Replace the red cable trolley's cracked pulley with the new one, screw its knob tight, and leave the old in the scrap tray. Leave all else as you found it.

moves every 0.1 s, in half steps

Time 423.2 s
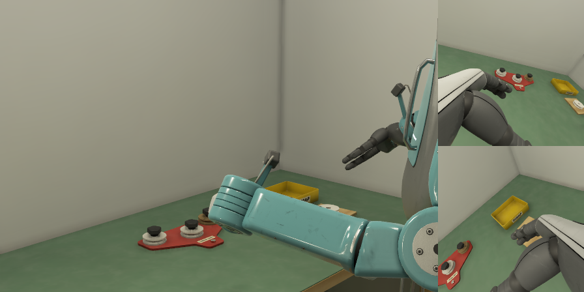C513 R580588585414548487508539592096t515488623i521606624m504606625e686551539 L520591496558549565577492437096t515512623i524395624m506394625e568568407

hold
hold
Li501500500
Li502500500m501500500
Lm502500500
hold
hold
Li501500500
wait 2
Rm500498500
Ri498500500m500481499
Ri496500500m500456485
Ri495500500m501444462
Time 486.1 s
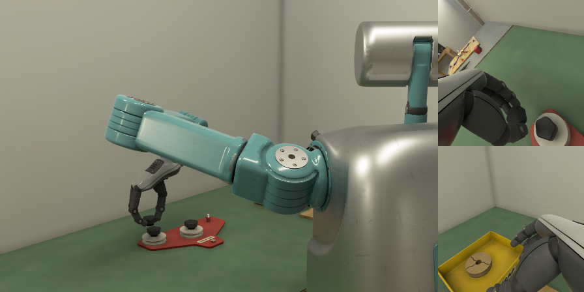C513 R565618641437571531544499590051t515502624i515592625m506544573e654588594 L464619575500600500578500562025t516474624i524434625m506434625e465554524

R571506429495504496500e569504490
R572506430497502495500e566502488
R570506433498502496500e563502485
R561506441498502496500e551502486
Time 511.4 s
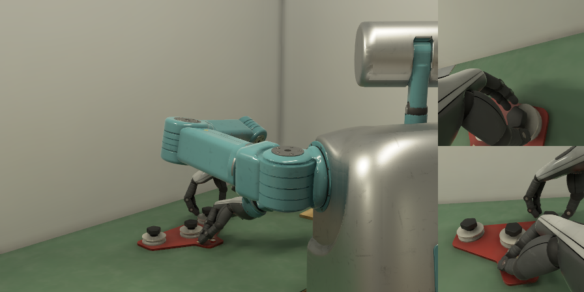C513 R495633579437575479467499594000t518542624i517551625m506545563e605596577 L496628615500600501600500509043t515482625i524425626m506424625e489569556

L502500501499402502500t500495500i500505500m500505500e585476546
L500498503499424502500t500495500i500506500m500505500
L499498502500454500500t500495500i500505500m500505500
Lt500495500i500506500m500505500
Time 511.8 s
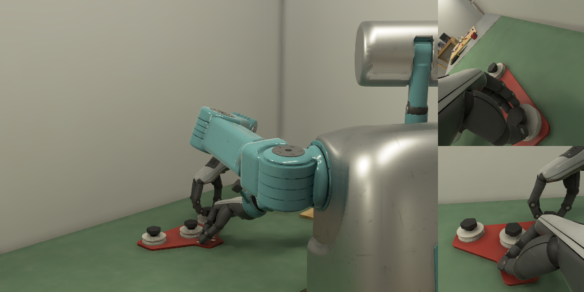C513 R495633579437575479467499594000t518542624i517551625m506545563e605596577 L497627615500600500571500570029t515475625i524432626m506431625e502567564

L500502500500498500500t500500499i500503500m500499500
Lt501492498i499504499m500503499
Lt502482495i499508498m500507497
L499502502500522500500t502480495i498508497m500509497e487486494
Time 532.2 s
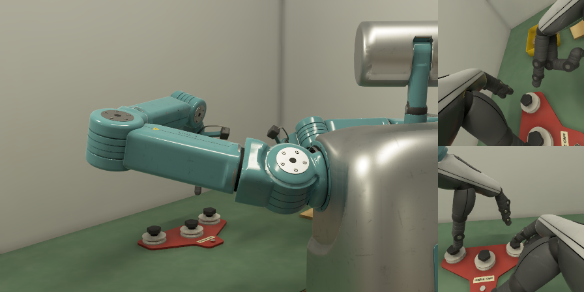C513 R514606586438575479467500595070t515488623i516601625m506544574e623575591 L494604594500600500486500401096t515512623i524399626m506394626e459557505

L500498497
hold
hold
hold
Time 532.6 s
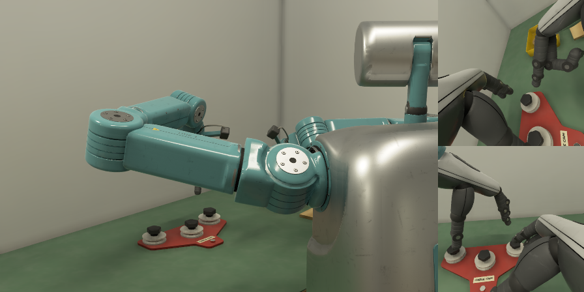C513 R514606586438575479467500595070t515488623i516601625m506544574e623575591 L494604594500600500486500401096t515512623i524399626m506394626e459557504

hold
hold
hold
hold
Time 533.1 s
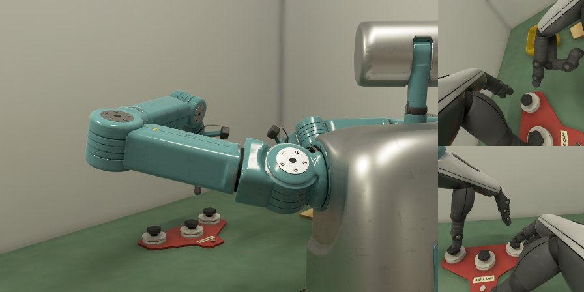C513 R514606586438575479467500595070t515488623i516601625m506544574e623575591 L494604594500600500486500401096t515512623i524399626m506394626e459557504

hold
hold
hold
hold
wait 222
done
